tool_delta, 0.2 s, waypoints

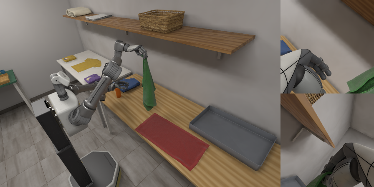R -8 489 1177, 59 77 -27, 70 -64 -31, 0, tips 18 48 132, 23 61 136, 7 59 135, -11 53 132. L -200 771 1203, 96 24 -16, -16 0 -99, 44, tips 14 -21 134, 25 -81 136, 7 -81 136, -12 -81 132. Base. Camera 1131, -5 58 81, 100 9 0

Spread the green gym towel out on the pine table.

R500500500500500500500t503525487i498480491m499492496r500500500 L500500499500500500501t500500500i500500500m500500500r500500500 B500500500
